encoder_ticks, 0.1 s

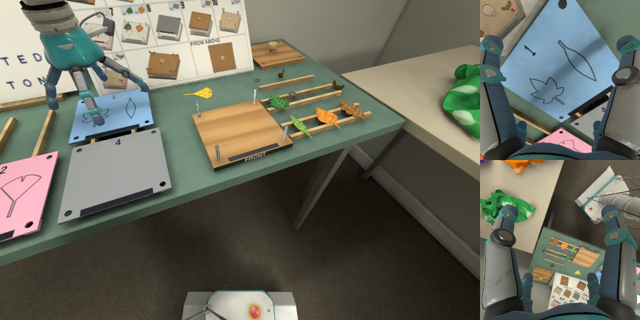R joints 96 99 -59 112 -59 112 133, 322 -401 1243, 0 0 -100, 0 100 0, 126, tips 0 -73 123, 72 0 123, 0 72 123, -72 0 123. L joints 73 52 -91 82 -90 65 -23, 510 287 848, 0 0 -100, 38 -93 0, 126, tips 0 86 115, 86 0 115, 0 -86 115, -86 0 115. Torso joints 485. Base. Head 0 50. Camera 153 0 1074, 64 0 -77, 0 -100 0
3145,3171,1375,3325,1380,3324,3562,126,0,-73,123,72,0,123,0,72,123,-72,0,123,2884,2643,1014,2982,1019,2784,1785,126,0,86,115,86,0,115,0,-86,115,-86,0,115,485,0,0,2048,2048,2617

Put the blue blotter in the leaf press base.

3145,3171,1375,3324,1380,3324,3561,126,0,-73,123,72,0,123,0,72,123,-72,0,123,2880,2638,1013,2977,1016,2782,1785,126,0,86,115,86,0,115,0,-86,115,-85,0,115,485,0,0,2048,2046,2617
